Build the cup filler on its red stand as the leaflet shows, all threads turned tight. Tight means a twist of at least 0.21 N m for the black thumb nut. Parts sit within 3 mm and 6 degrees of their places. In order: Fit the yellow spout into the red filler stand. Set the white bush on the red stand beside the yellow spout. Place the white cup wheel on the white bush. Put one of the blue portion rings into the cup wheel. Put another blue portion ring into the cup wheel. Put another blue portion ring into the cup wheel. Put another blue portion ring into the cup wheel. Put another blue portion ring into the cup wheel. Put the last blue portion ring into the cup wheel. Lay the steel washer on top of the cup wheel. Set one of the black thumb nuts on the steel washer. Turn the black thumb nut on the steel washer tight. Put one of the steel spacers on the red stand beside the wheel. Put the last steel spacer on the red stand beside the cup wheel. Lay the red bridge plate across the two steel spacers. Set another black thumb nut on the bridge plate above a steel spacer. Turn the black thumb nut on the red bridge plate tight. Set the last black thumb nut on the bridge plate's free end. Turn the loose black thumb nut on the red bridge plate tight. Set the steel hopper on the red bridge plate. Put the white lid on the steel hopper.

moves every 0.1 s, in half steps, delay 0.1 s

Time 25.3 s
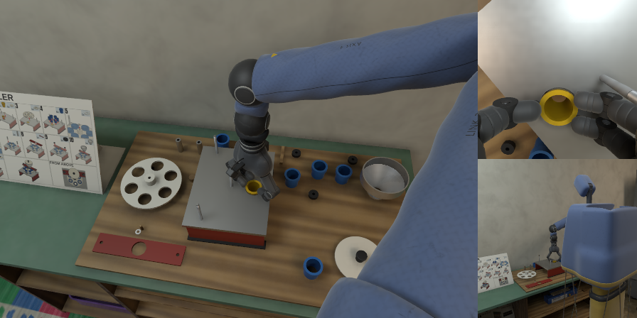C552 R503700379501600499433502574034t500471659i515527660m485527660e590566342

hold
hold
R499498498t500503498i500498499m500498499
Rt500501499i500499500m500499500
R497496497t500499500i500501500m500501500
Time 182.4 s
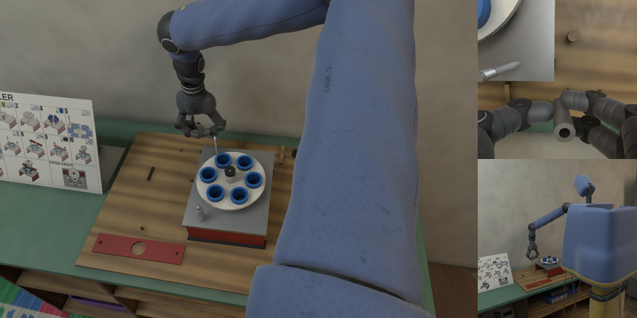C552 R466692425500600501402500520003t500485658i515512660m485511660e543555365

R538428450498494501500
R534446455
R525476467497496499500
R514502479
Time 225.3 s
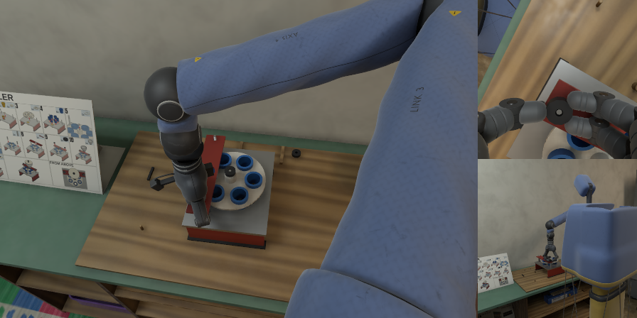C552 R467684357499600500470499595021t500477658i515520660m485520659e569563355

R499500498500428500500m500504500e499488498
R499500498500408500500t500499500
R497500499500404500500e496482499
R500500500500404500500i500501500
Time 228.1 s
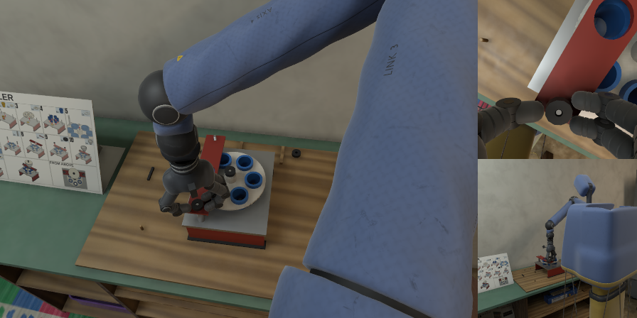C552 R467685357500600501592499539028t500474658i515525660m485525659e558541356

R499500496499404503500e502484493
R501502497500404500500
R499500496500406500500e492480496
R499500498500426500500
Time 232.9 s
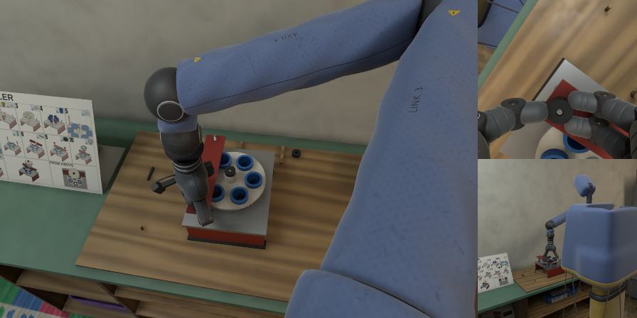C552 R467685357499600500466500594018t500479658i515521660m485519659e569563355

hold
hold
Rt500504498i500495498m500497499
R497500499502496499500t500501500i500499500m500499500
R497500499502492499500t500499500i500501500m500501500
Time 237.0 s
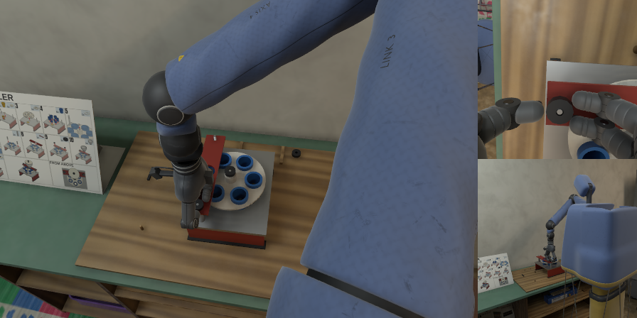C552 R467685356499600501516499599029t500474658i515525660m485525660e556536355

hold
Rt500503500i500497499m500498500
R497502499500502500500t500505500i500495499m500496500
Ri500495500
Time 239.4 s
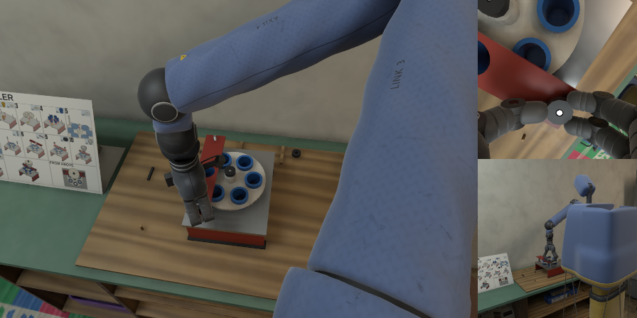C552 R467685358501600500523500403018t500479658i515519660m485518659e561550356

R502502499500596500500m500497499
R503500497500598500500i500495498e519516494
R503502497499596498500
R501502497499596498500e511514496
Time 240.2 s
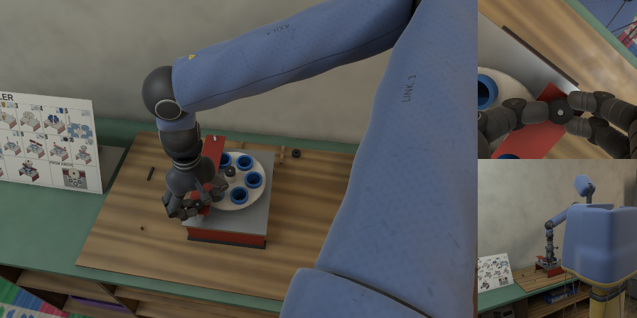C552 R468685357500600499407500464017t500480658i515520660m485519659e566557355

R498502494500598500500i500495498e515514495
R498502494499596498500
R498502494499596498500
R496502495500598500500e513514496
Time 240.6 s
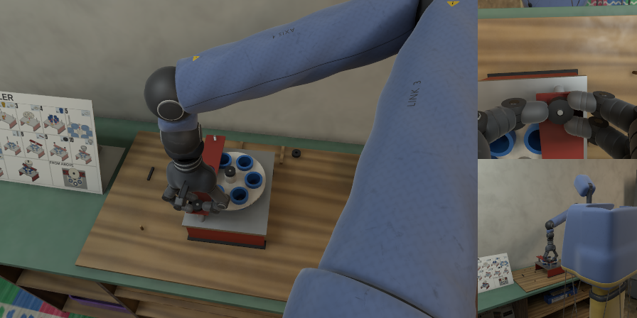C552 R468685357499600499407500536018t500479658i515520660m485519659e568560355

R496502495502596499500
R497502497501594497500
R495502497499590498500e508512499
R495502497500564500500
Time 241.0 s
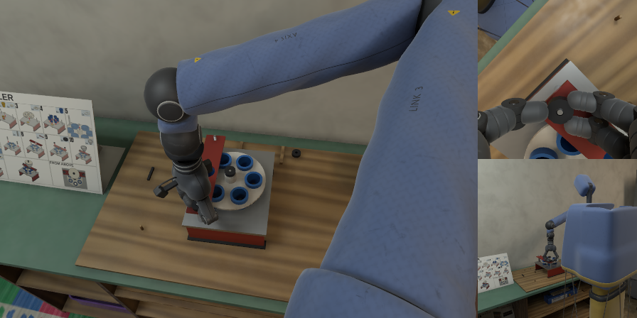C552 R467685357499600500453500588018t500479658i515520660m485519659e569563355

R497502497500528500500
Rm500498499
R497502499
Rt500503499i500496498
Rt500501499i500498499m500499499
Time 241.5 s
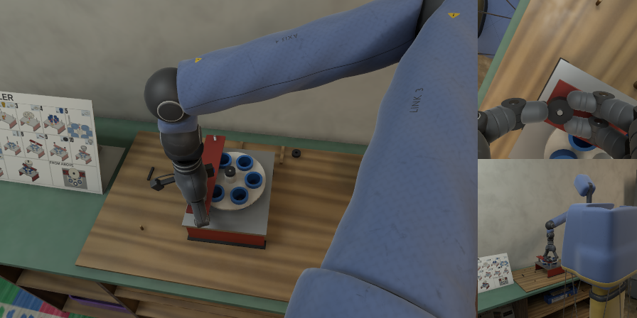C552 R467685356499600500472500596018t500479658i515520660m485518659e569564355

R497502499502498499500t500499500i500501500m500501500
R497502499502494499500t500498500i500502500m500502500
R497502497500486500500t500497500i500503500m500503500
R499502498500460500500t500496500i500504500m500505500
R499502498500428500500e501488497
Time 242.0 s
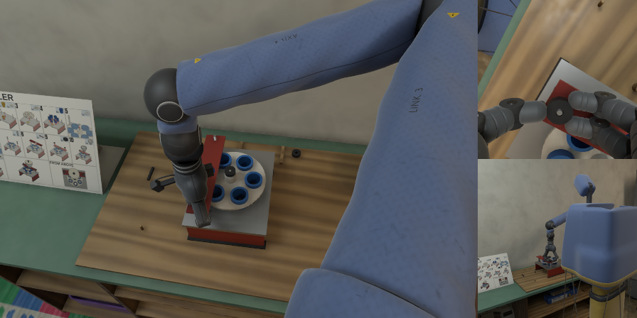C552 R467685356499600500467499594022t500477658i515522660m485520659e569564355

R499500498500408500500
R497500499500404500500e497484499
R498500501500404500500m500501501
R500500500498404501500e497484499
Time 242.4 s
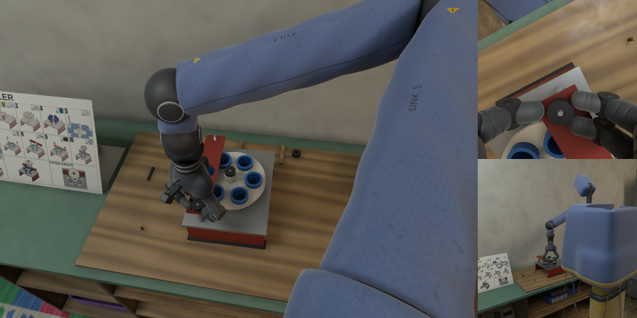C552 R467685357499600500418499558028t500474658i515524660m485524659e568562355

R500500500498404501500
R498500501501404502500e497484499
R498502501501404502500
R498500501500404500500e492480501
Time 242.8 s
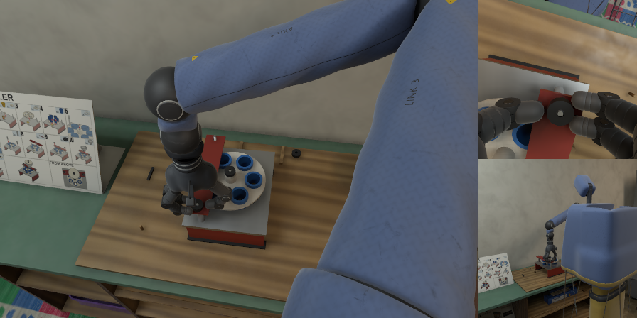C552 R468685357500600499401499490029t500474658i515525660m485525660e567558355

R496500499500404500500
R496500499501404502500
R497502499501404502500e496486499
R497502499500404500500
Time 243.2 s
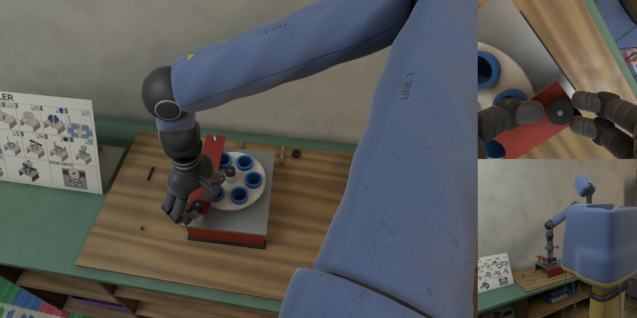C552 R467685357500600499426499433029t500474658i515525660m485525660e565555356

R495500497500406500500e488480502
R495500497500406500500
R497500499500404500500e496482499
R497502497501402502500
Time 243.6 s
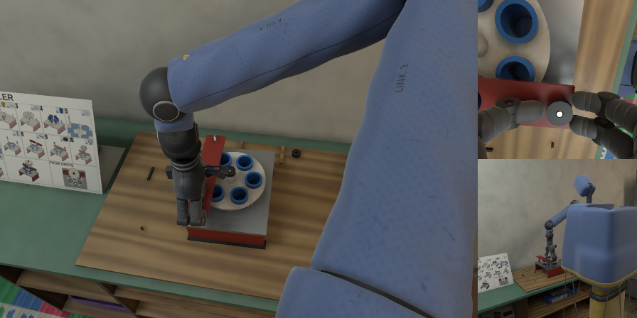C552 R467685358501600499498499400029t500474658i515525660m485525660e562551356

R495500497501404502500e495482497
R497500497500406500500
R497500497500404500500e493480498
R497500497500404500500
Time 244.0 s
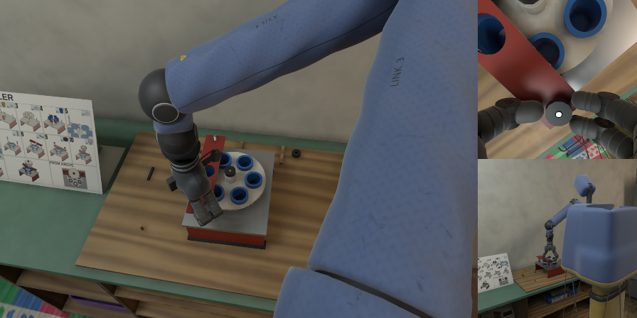C552 R467685357501600500565499424029t500474658i515525660m485525660e560548356

R497500497501404502500
R497502497499404503500e499484496
R499502496498404501500
R497500497500404500500
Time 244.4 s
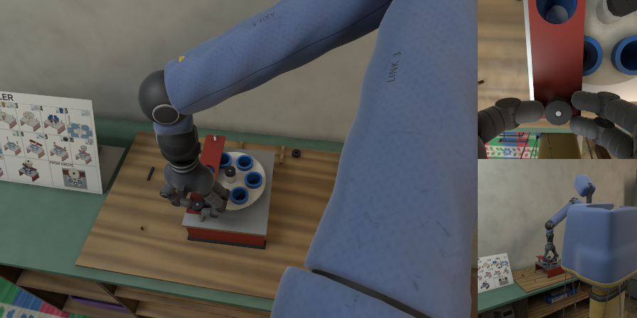C552 R467685357501600501599500486029t500474658i515525660m485525660e559544356

R498500494501404502500e500484494
R499500496501404502500
R499500496501404502500
R501500496500404500500e499484496
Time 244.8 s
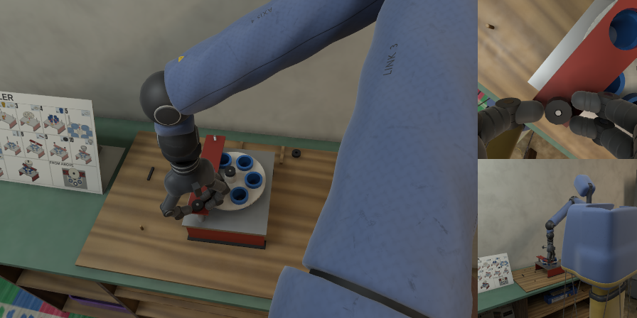C552 R467685357500600501584500555029t500474658i515525660m485525660e558541355

R501500496500404500500
R499500496500404500500e494480496
R499502498500424500500
R499500498500464500500
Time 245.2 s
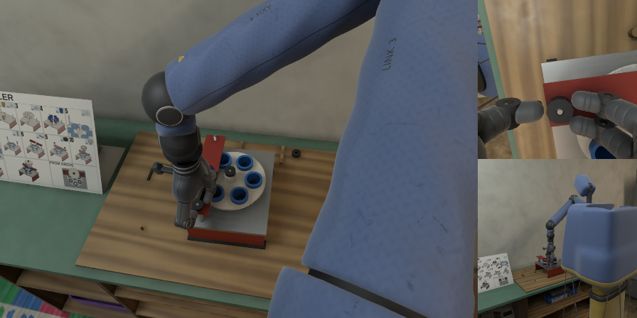C552 R467685356499600501526499596029t500474658i515525660m485525660e556537355

hold
R497502499498500501500
R497502499
hold
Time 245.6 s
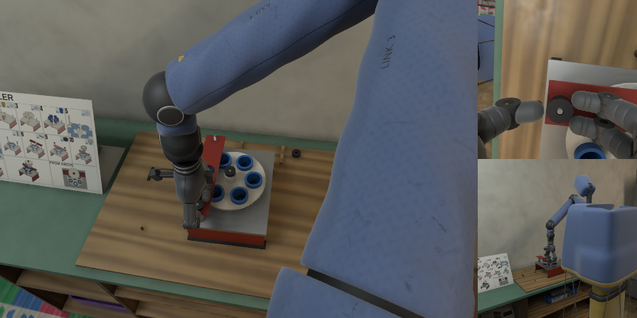C552 R467685356499600500510500599029t500474658i515525660m485525660e556537355

Rt500509500i500495500m500492500
Rt500510500m500490500
R497500497502502499500t500504500i500495500m500495500
Rt500498499i500499499m500500499
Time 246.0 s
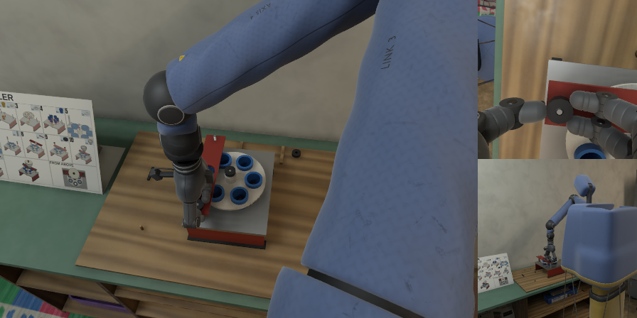C552 R467685356499600500510500599020t500478659i515522660m485520660e556537355

R497502499500504500500t500504496i500495497m500496497
R497502499500508500500t500510494i500490495m500491495
R497500497500528500500t500512494i500490495m500490495
R497500497500564500500t500509496i500492497m500493497
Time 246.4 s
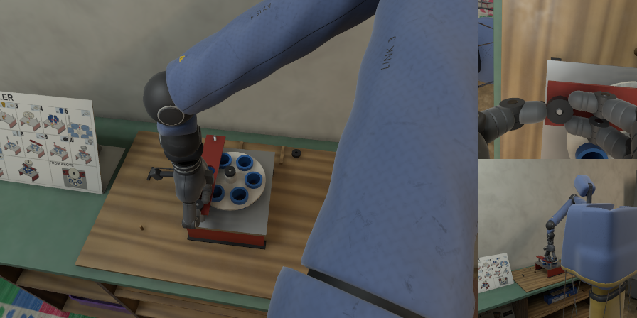C552 R467685356499600501514500599019t500478658i515521660m485519659e556537355

R496500499499586498500t500510496i500491497m500492497e507510502
R496500499501594497500t500511494i500489495m500491496
R496500501501594497500t500513493i500488495m500490496
R496500501500596500500t500514492i500488494m500490495e508514499
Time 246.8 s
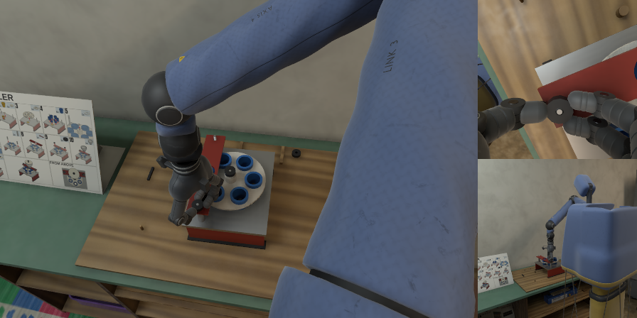C552 R467685356499600501558500581018t500479658i515520660m485518659e557540355

R497500503499596498500t500514493
R497500503501594497500
R499500503501594497500e506512500
R499500504500596500500
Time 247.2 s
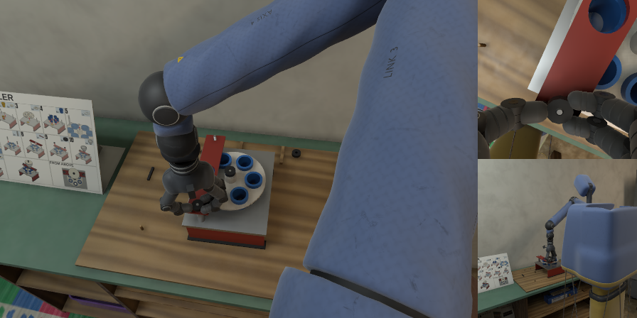C552 R466685357500600501599499514017t500479658i515520660m485517659e558543356

R501500504499596498500
R501500504501594497500e513512500
R501500504501594497500
R503500503499596498500e514512498
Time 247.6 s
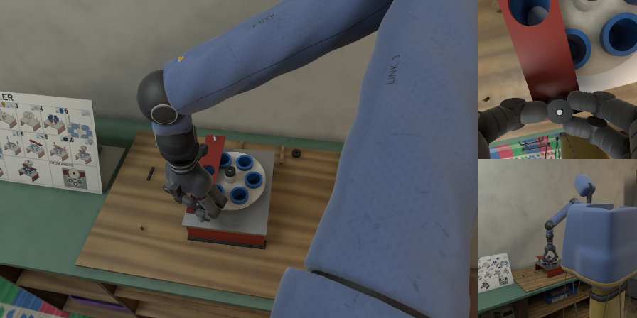C552 R466685357501600501584499446017t500479658i515520660m485517659e559547356

R505500503499596498500
R504500501501594497500
R504500501501596497500e516514497
R506500498500596500500
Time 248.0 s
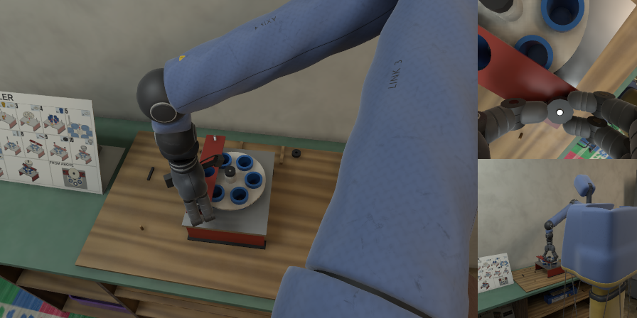C552 R466685357501600500537499407017t500479658i515520660m485517659e561550357

R506500498500596500500e521514493
R506500498499594498500
R505500496499596498500e515512495
R504500494500596500500
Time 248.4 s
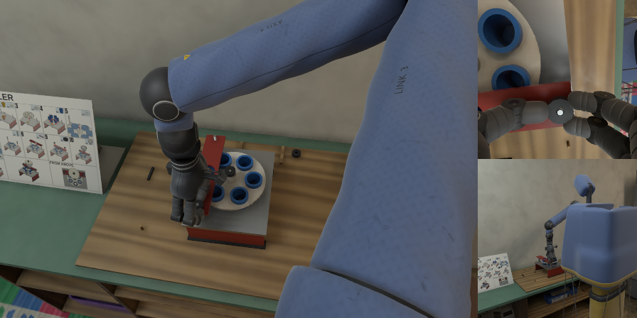C552 R467685358501600499459499409017t500479658i515520660m485518659e563554356

R504500494500594500500
R502500493499594498500e511512496
R502500493499596498500
R500498494501596497500
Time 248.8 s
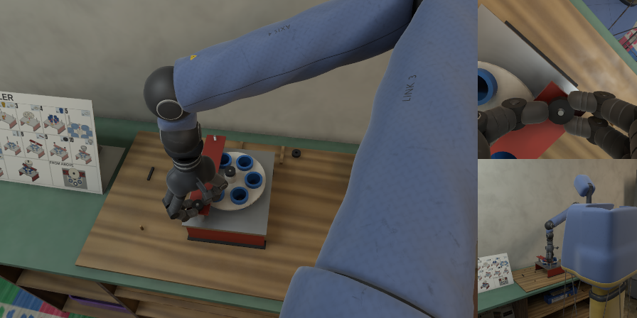C552 R468685358500600498409499459017t500480658i515520660m485518660e566557355

R499498496501596497500e516512497
R499500496500596500500t500511494i500491495m500487494
R497500499500592500500e511510494
R497498499500560500500
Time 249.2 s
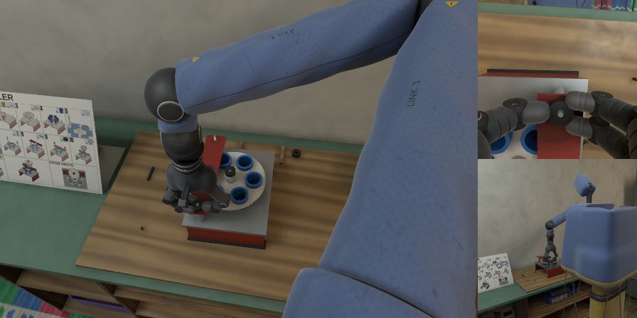C552 R468685357499600499404499528016t500481658i515518659m485520660e568561355

R498498501500524500500
hold
hold
R498500501499530498500
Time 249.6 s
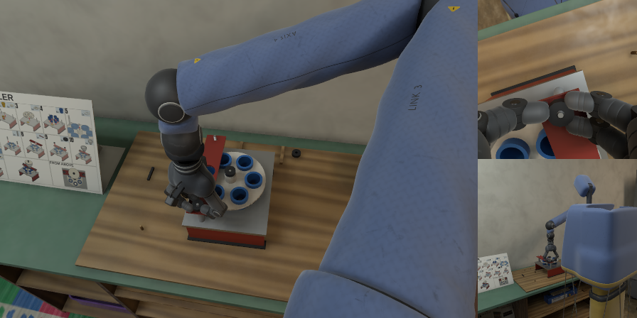C552 R468685356499600499414499552016t500480658i515517659m485520660e569561355

R498500501499552498500
R498498501500540500500
Ri500495497m500484493
R503500503500506500500t500514493i500494497m500482492
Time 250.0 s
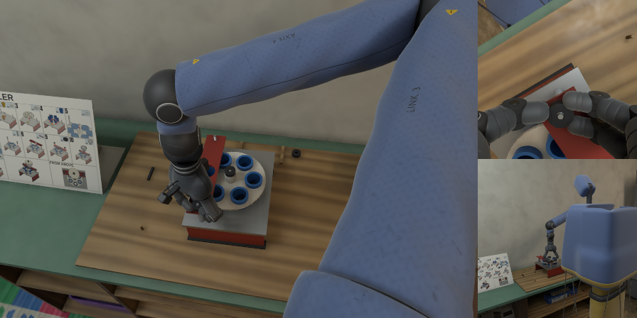C552 R467685356499600500429500570016t500480658i515515659m485522660e569563355

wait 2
R503498503t500510495i500496497m500486494
Rt500504498i500499499m500495498
R503496503t500499500i500501500m500501500
R504492505t500498500i500502500m500501500
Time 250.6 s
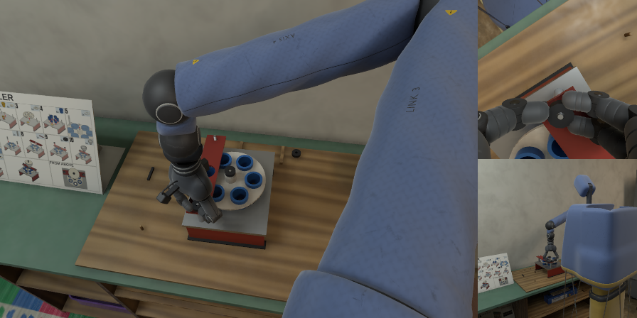C552 R467685356499600500430499571016t500480658i515515659m485523661e569563355

R504480505t500497500i500503499m500502500
R504464507500498500500t500496500i500504498m500503499e509460489
R514446517500486500500t500494500i500509498m500505499e517432480
R526432527501470502500t500496500i500508496m500503499e527428468
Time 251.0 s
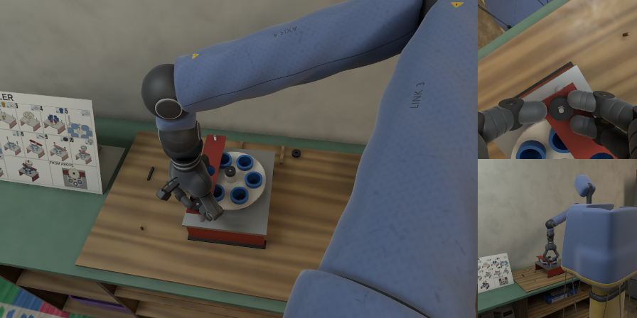C552 R468681357499600500429500570025t500476658i515521661m485526660e569560354

R545452542501450502500i500506500m500499500
R561478558500438500500m500498500
R567500569500434500500i500499501
R565518569500432500500i500499501e540502474
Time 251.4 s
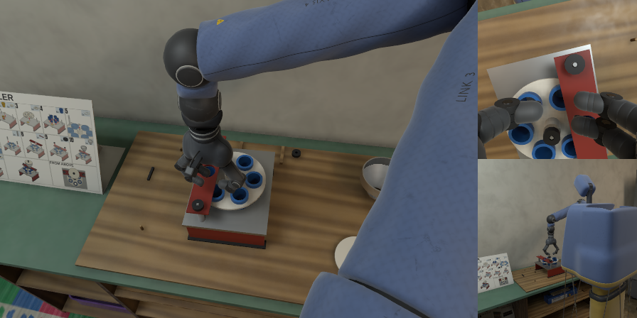C552 R479672367499600500407499538032t500473658i515527659m485527660e578549347

R566528567502432499500e534502476
R568532566502430499500e531506479
R570534565502430499500e526510483
R568534566503430501500e522506484
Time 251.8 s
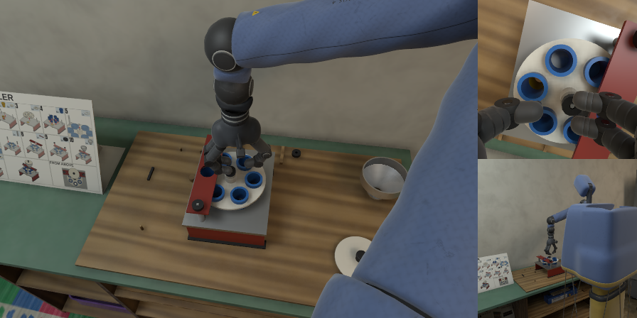C552 R495678383499600499401499487031t500473658i515526660m485526660e585550342

R568536566504430501500e517506488
R568534566504432499500
R569534568504430499500
R569536570502428499500e502504499
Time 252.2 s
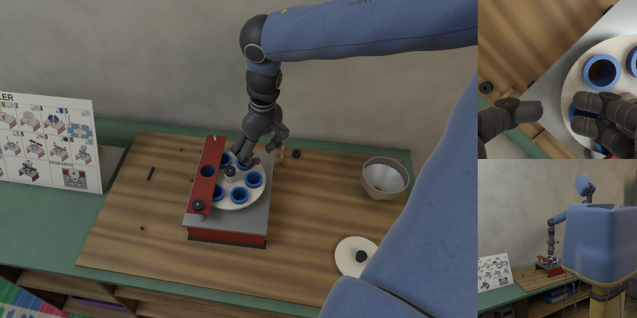C552 R510685398499600499420499439031t500473658i515526660m485526660e589552340

R572538571502426499500e497502503
R571540569504428499500e490506509
R571546567504426499500e487510513
R567554562504426499500e479516520
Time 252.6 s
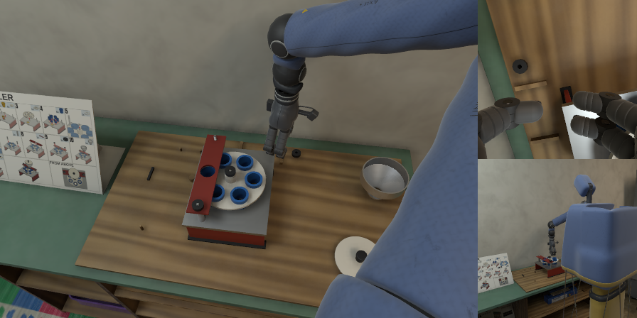C552 R526694413500600499464499407031t500473658i515526660m485526660e588553341

R555560553502428499500e483536520
R541564541504428499500e495562516
R526562527504434499500e505574509
R512550511502448499500e508566504
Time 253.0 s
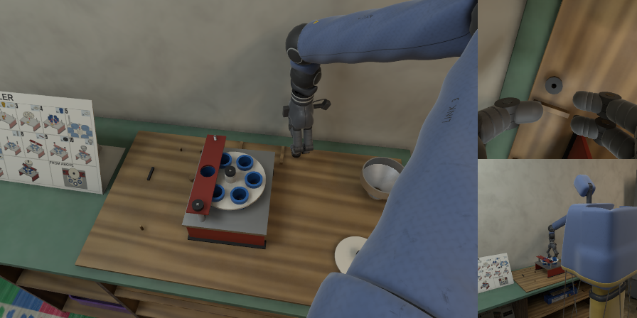C552 R537705424500600499511499401031t500473658i515526660m485526660e585560345

R503534501502466499500e508546499
R497514499502484499500
R497502499502496499500
hold
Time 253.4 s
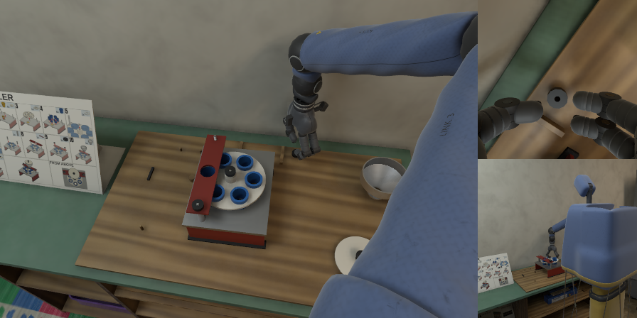C552 R539713426501600500538500408031t500473658i515526660m485526660e586570345

hold
R497516499t500498500i500502500m500502500e506524498
R496530499e506544500
R497540497e503546503
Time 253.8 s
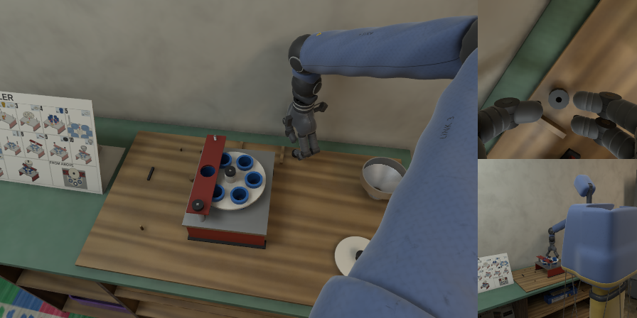C552 R539715426500600500538500407032t500472658i515527660m485527660e586571345

R496538499
R495532497
R496520499502500499500
R497510499
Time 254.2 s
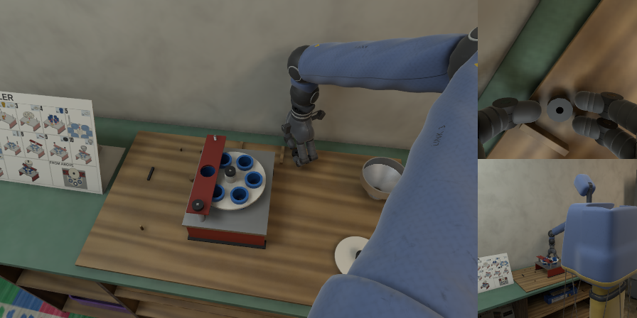C552 R539723426501600500538500407035t500471658i515528660m485528660e586579346

R499504496
hold
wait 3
R497498499
hold
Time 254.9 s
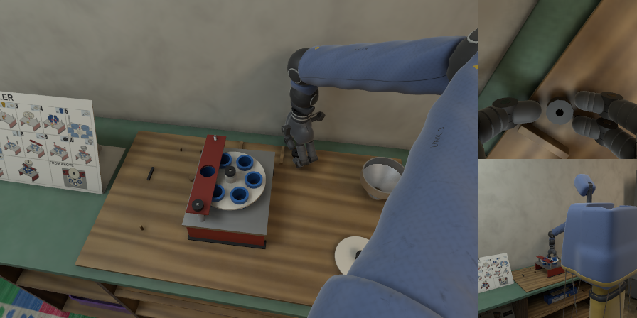C552 R539724426501600501538500407035t500471658i515528660m485528660e586580346

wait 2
Rt500506500i500495500m500495500
hold
Ri500495500m500495500
Rt500503500i500495500m500495500
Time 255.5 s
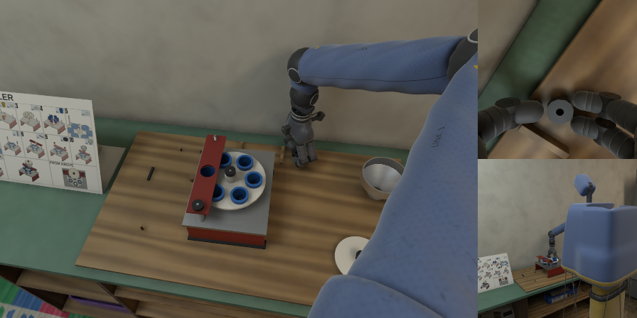C552 R539723426501600501538500407028t500475658i515525660m485525660e586580346

Ri500495500m500495500
Rt500502500
Rt500500499i500498499m500499499
Rt500504497i500495497m500496498
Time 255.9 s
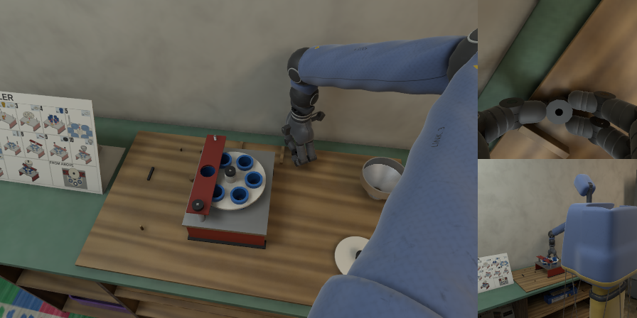C552 R539723426501600501538500407021t500477659i515521661m485520660e586580346

Rt500507496i500493496m500494497
Ri500494497
Rt500507498i500493498m500494498
hold
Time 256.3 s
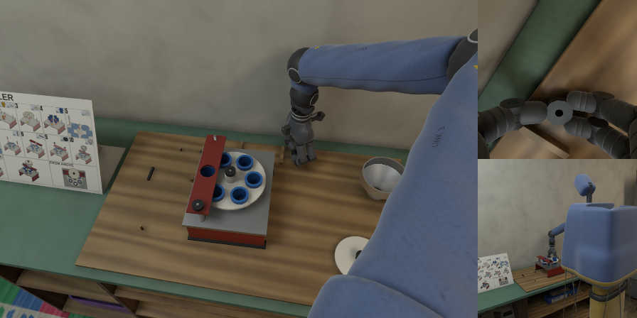C552 R539723426501600501538500407018t500479657i515519659m485518659e586580346

R499496498i500494498m500495498
R499494498t500505498
R497490499t500504498i500495498m500497498
R497484499t500503499i500496499m500497499
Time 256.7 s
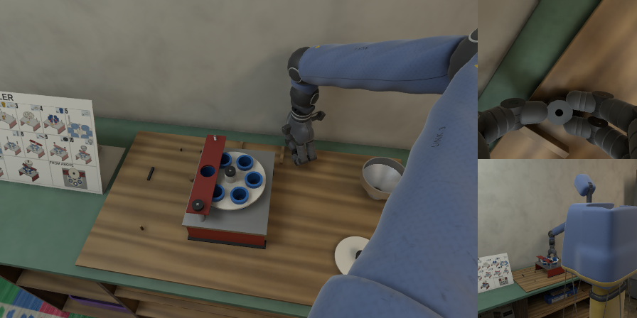C552 R539723426501600501538500407017t500479658i515519660m485518659e586579345

R497478499m500498499
R499476498i500497499
R491470497500494500500t500503499
R477462493500484500500
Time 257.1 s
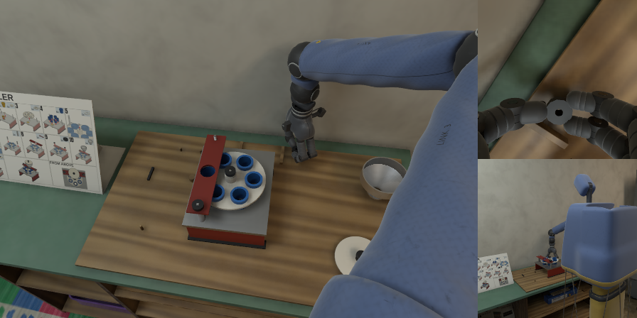C552 R539719426501600501538500407018t500478658i515519660m485518659e587577345

R455454490500472500500t500502499
R434444486500460500500e475456514
R420440480498454501500m500498500e470448516
R413436480498452501500t500503499
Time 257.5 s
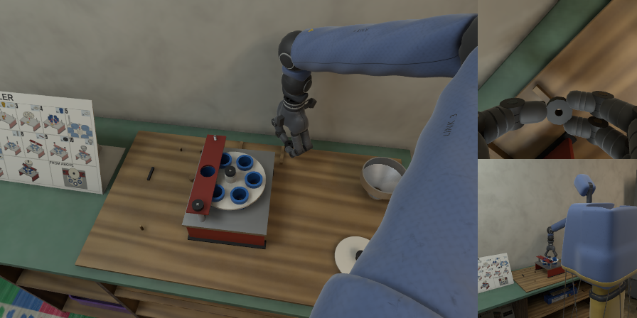C552 R530709424500600501556501417018t500478658i515519660m485518659e585569346

R409436479499452498500t500504498m500498499
R408438477499452498500i500496498m500497498
R408440477498452501500
R406436478498450501500e451446518
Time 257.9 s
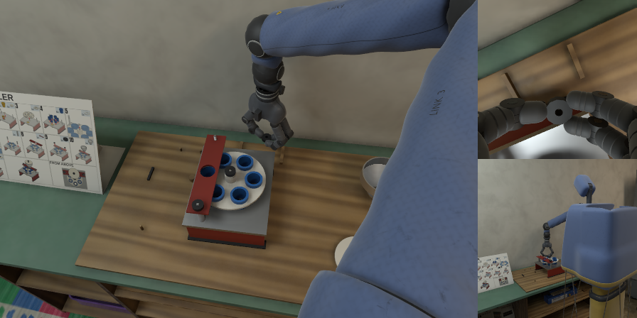C552 R511695420501600501581500442018t500478658i515519660m485518660e577558349

R406438478498450501500
R405442479498452501500
R409450479498452501500
R418460481500452500500
